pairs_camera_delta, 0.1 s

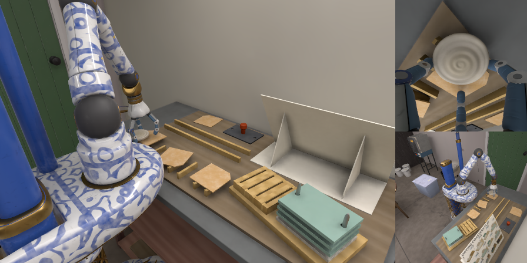R -231 7 1110, 14 87 47, 48 -48 74, 95, tips 0 -62 146, 50 32 147, -39 22 147. Base. Camera 1360, -4 -88 -47

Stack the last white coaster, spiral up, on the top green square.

position x=+8 y=-3 z=-10 grip=-14 thumb thumb_x=+0 thumb_y=+5 thumb_z=+1 index index_x=-4 index_y=-9 index_z=+0 middle middle_x=-2 middle_y=+1 middle_z=+0 | base forward=+0 left=+0 turn_left=+0.0
